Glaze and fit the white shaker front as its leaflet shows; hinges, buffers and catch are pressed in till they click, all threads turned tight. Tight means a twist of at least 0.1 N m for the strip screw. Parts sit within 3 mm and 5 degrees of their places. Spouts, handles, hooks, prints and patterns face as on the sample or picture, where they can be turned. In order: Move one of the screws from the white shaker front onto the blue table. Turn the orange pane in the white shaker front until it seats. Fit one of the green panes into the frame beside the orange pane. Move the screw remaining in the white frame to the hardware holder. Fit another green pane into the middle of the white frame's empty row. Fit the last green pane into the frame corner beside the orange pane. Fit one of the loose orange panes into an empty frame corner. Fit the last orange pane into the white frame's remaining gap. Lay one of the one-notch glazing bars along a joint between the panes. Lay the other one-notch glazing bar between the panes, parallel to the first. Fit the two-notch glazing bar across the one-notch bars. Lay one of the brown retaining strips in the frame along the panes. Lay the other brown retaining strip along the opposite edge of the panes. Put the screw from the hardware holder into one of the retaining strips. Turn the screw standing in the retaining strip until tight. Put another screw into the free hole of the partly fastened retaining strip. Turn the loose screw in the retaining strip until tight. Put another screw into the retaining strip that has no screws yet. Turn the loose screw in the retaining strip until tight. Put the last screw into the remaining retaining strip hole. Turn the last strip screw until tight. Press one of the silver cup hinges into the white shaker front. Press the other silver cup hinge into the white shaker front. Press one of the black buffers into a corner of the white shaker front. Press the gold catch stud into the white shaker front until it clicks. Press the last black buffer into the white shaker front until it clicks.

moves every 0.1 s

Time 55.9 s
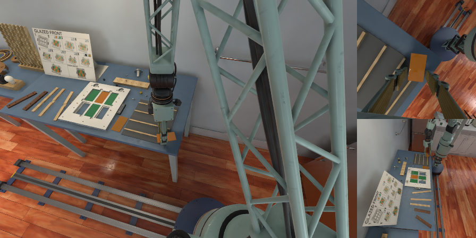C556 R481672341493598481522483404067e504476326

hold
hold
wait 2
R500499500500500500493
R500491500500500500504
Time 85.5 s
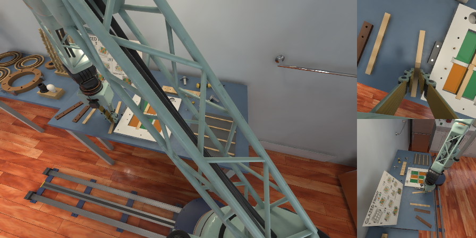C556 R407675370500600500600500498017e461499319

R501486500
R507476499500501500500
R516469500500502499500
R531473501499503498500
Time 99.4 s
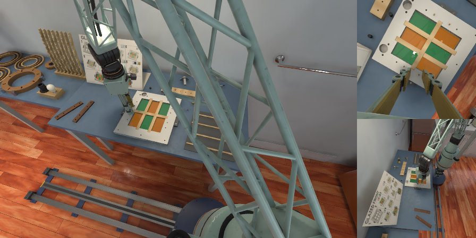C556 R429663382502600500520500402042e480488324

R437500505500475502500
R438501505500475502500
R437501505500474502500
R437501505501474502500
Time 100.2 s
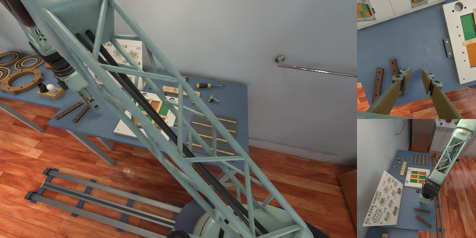C556 R379663385502600500579498439042e451513322

R441501505501476503500
R448503505501479502500
R465507504501486502500
R481511503501493503500
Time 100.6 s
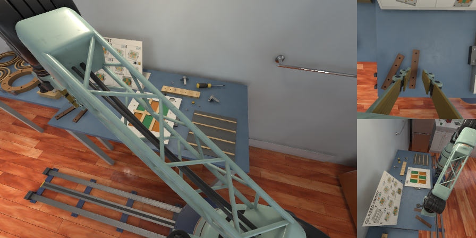C556 R357665387503600500594498467042e440529322

R494508502
R498503501
R500500500500500502500
hold
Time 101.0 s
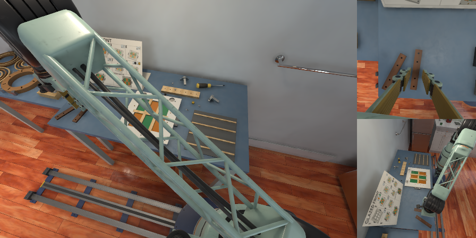C556 R356667387500600500595500468042e439530322

hold
R499508501
R499515502
R499518502
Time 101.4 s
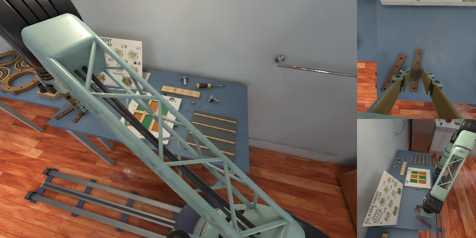C556 R355671388500600500595500468042e439532323

R500514501
R500512500
R501509500
R500504500
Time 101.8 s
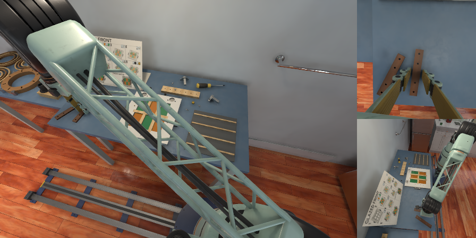C556 R356675388500600500595500468042e438535324

hold
hold
R500500500500500500477
hold
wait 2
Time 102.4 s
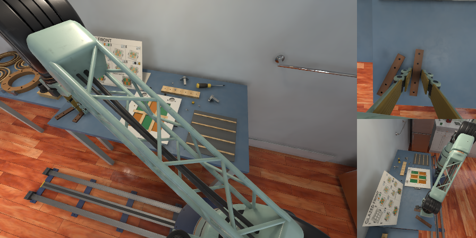C556 R355675388500600500595500468036e438535324

hold
hold
R500498500
R501490500
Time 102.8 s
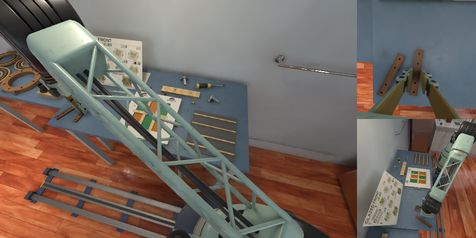C556 R355675388500600500595500468027e438535324

R504480500500500500490
R518473499
R534475499500499499500
R550484499500498500500
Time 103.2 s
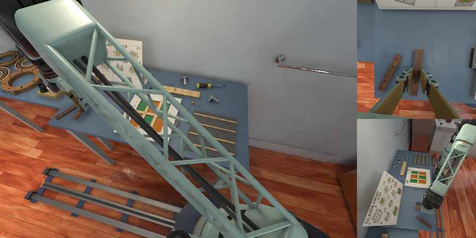C556 R361667387499600501595501468027e444523322

R559494499499498499500
R564500499498498498500
R564500499498498498500
R564500499499498498500
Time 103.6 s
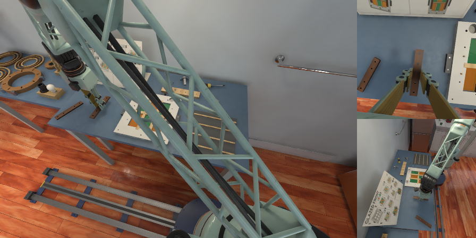C556 R390664387498600501596503471027e459505323

R563500498499498498500
R563500499499498497500
R563500499499498497500
R557500499498498497500
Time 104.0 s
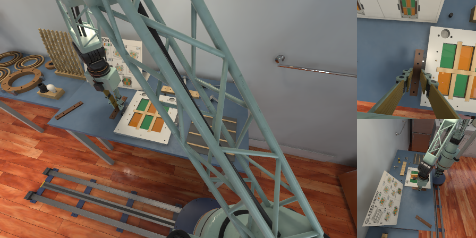C556 R417664386498600501597502474027e473494325

R548501499499498498500
R531507500
R515510500
R504509500
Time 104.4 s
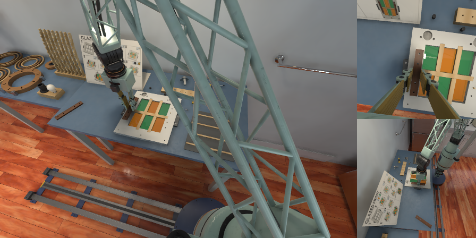C556 R431665386498600501597502476027e480491327

hold
hold
hold
R500503501
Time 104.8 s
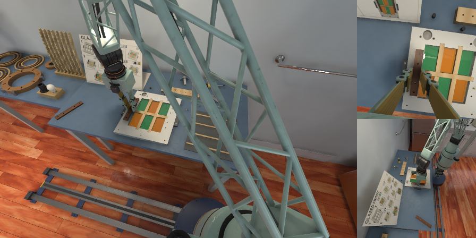C556 R432667386500600500597500476027e479491327

R500506501
R500507501
R500505500
R500504500
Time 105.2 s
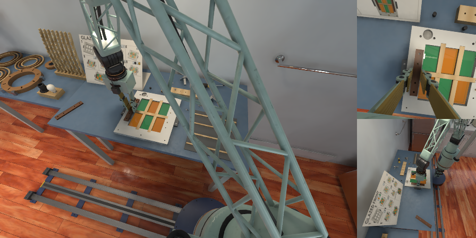C556 R432669386500600500597500476027e479493329

R500504500
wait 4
R500501500
R500502500
hold
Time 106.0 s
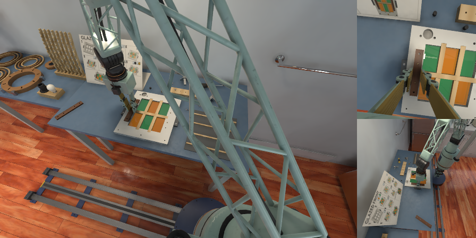C556 R432670387500600500597500476027e478493329

hold
R500502500499500500515
hold
hold
hold
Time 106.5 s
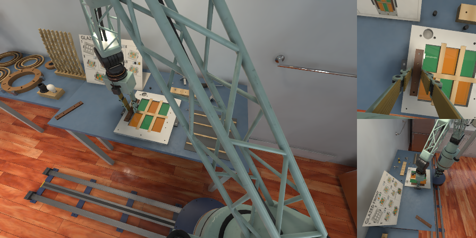C556 R432670386500600500597500476041e478494329

R500496500
R499487500
R489482501500501500500
R471485501500503500500
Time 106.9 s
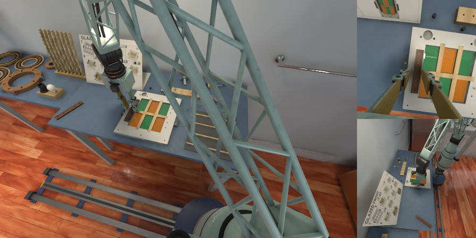C556 R430666387499600500597501475042e479492327

R453492502500506499500
R444498502500507499500
R440500502500508500500
R440501502501508501500
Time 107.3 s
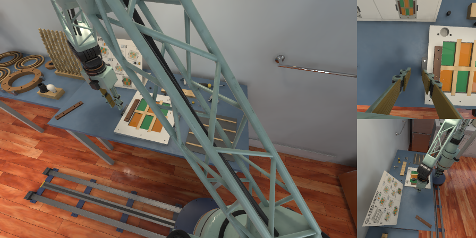C556 R408663387501600499594499466042e467499325

R440501501501508502500
R439501501501508502500
R439501502501508502500
R439501502501508502500
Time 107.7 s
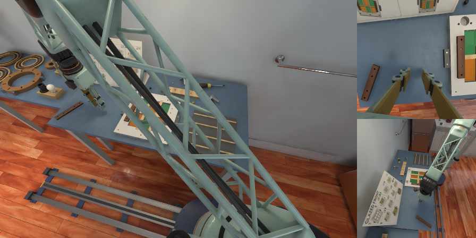C556 R382663388502600499589498454042e453512324

R439501502501508502500
R439501502501507502500
R440502502501507502500
R441502502501508503500
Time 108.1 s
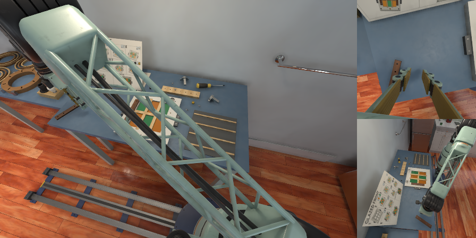C556 R356663388502600499583498445042e439531323

R445502502501507503500
R451501502501506502500
R462505502501505502500
R477511502
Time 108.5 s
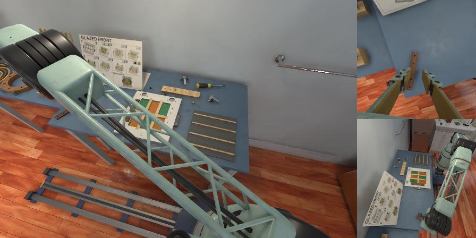C556 R336664389502600499577498437042e428555323

R489511501501501503500
hold
R499500501
hold
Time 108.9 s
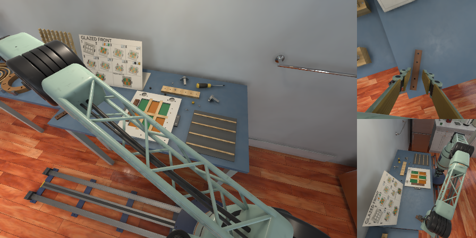C556 R333667389500600500577500436042e427559323

hold
R499507501
R499515502
R499519502
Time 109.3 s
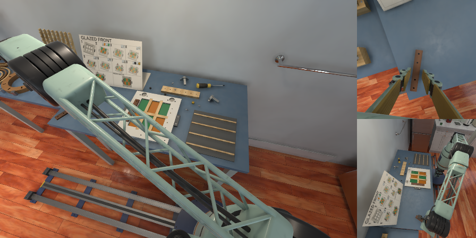C556 R332669389500600500577500436042e427560323

R500515500
R500511500
R500509500
hold
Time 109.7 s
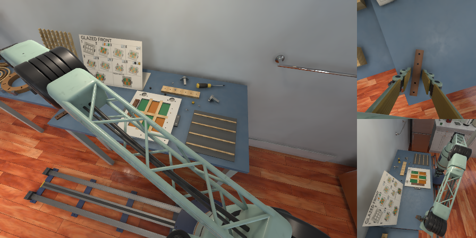C556 R332675390500600500577500436042e426563324

hold
hold
R499501500500500500477
hold
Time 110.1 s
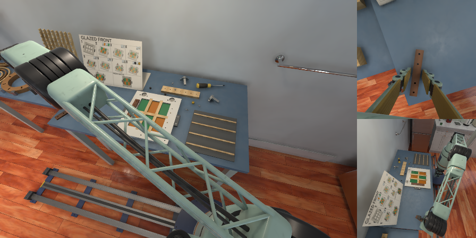C556 R332675390500600500577500436042e426563324

hold
R500501500
hold
hold
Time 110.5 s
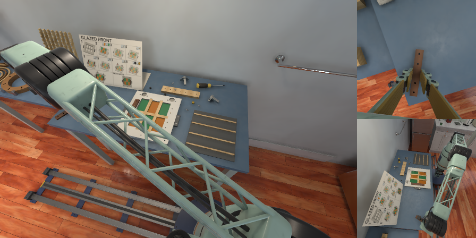C556 R332675390500600500577500436027e426563324

R500495500
R501485500
R506473499
R515465498500499500500
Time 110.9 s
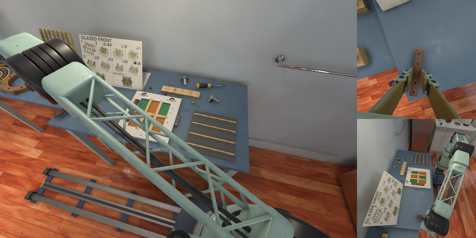C556 R333669390499600500577501436027e428558323

R526469497500498499500
R538483496500497499500
R547496495499496499500
R555499494499495499500
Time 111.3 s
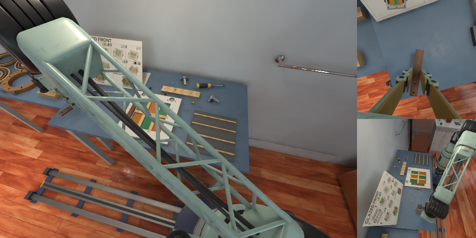C556 R351662388498600501580502440027e437533321

R560498494499495499500
R562499493499495498500
R563499493498495497500
R562499493498495497500
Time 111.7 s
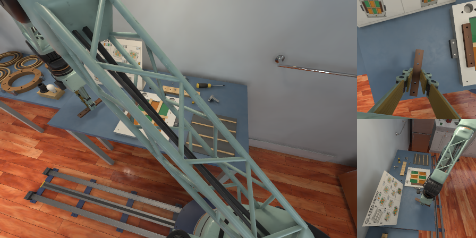C556 R378661385498600501585503447027e452511321

R562500494498495497500
R562500493499495497500
R563500494499495498500
R563499493499495498500
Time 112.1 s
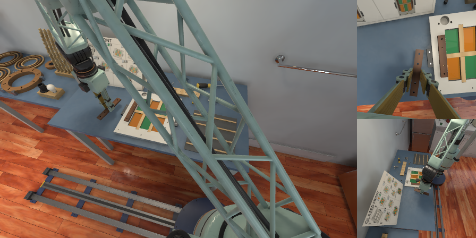C556 R402661382498600502588503453027e466496321

R563500494498495497500
R562500494498494497500
R562500495499494497500
R562500494499495498500
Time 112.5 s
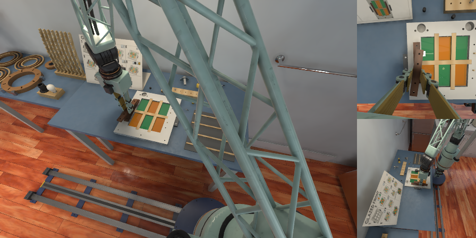C556 R433661379498600501592502461027e480486321

R562500494499495498500
R562500494499495498500
R562501494499495497500
R562501495499495497500
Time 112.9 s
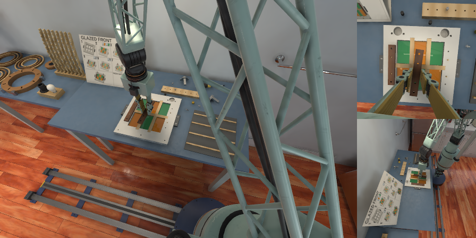C556 R457661376498600501595503467027e495478322

R561501494499495497500
R559500494499495498500
R551502495499496498500
R538505498499497498500
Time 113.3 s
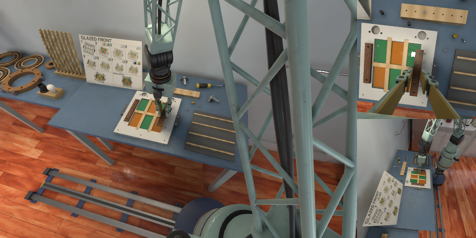C556 R484662373497600500597503475027e509473324

R523510499499498497500
R510516500
R501515502
R499508502
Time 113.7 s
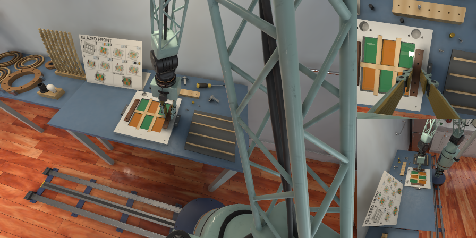C556 R488667373500600499597500476027e510475328

hold
hold
hold
R499503500
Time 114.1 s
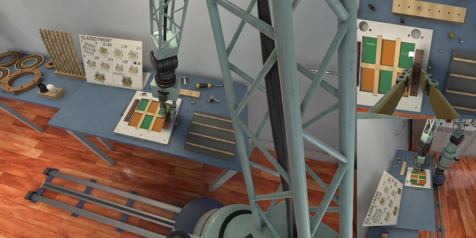C556 R488667373500600500597500476027e510476328

R499505500500500501500
R500506500
R501504500
R500504500
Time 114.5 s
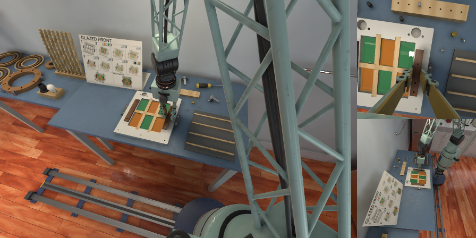C556 R488670373499600499597501476027e510477330

R499504500
hold
R500501501
hold
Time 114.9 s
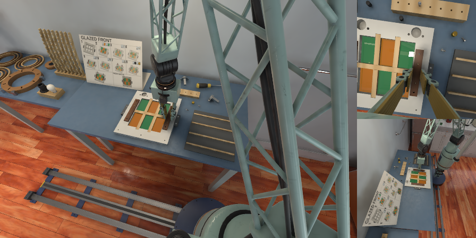C556 R488670373500600500597500476027e509478330

hold
R500501500500500500510
R500501500500500500507
hold
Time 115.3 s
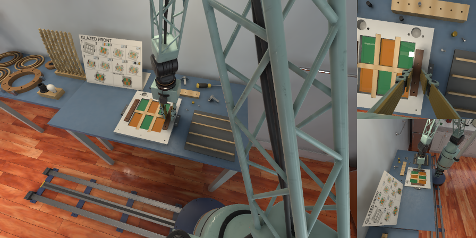C556 R488670373500600500597500476029e509478330

hold
hold
hold
R500496500
R500487500
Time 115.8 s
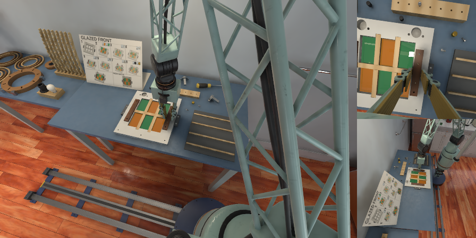C556 R488670373499600500597500476034e509477330

R501477507
R503470518
R506476533
R508488548
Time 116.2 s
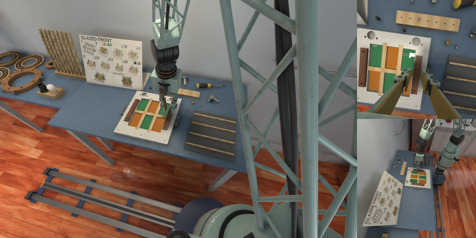C556 R489659381499600500597501476034e514472326

R509499558
R509502561
R509500560
R509501560502500499500
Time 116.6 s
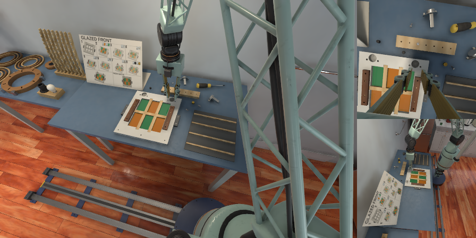C556 R493658406499600498597500476034e518481338

R509501557
R508501553
R507504541503500500500
R504510524
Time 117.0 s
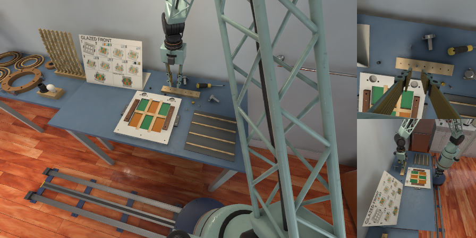C556 R496658427500600498597500476034e521491349

R502511510
R500506503
hold
hold
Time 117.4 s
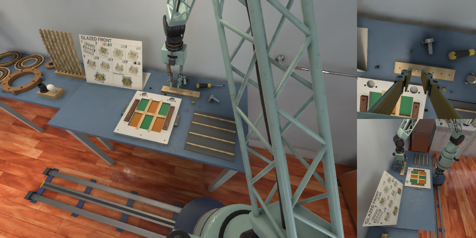C556 R496661430500600500597500476034e521493351

hold
R500508500500500500489
R499515499
R499518500
